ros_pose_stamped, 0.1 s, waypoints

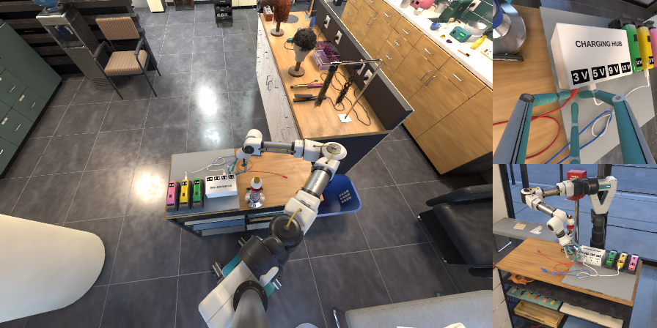R 477 -322 54, 13 46 -88, 95 21 25, 19, tips 0 -17 199, 14 8 198, -13 7 198. Base. Head -42 60. Camera 49 -56 1027, 37 -33 -87, -67 -74 0
pose: {position: {x: 0.4766, y: -0.3216, z: 0.0544}, orientation: {x: -0.586, y: -0.772, z: -0.230, w: 0.091}}
gripper: {position: 0.0193}
thumb: {thumb_x: 0.0000, thumb_y: -0.0171, thumb_z: 0.1986}
index: {index_x: 0.0138, index_y: 0.0078, index_z: 0.1982}
middle: {middle_x: -0.0132, middle_y: 0.0075, middle_z: 0.1985}
base: {forward: 0.0000, left: 0.0000, turn_left: 0.000}
head: {pan: -0.734, tilt: 1.048}

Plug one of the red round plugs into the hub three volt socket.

pose: {position: {x: 0.4771, y: -0.3301, z: 0.0524}, orientation: {x: -0.648, y: -0.742, z: -0.152, w: 0.077}}
gripper: {position: 0.0189}
thumb: {thumb_x: 0.0000, thumb_y: -0.0174, thumb_z: 0.1986}
index: {index_x: 0.0138, index_y: 0.0077, index_z: 0.1980}
middle: {middle_x: -0.0139, middle_y: 0.0079, middle_z: 0.1987}
base: {forward: -0.0001, left: -0.0004, turn_left: 0.000}
head: {pan: -0.733, tilt: 1.048}
